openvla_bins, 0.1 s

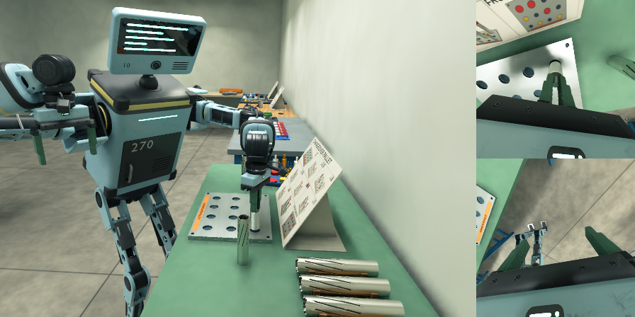R -432 -10 778, 0 95 30, -69 21 -70, 110. L 56 156 990, -1 95 30, -54 25 -81, 11. Base. Camera 542, 2 -96 -29

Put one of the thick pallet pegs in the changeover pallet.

128 128 128 128 128 128 255 129 131 129 128 128 128 0 128 128 128
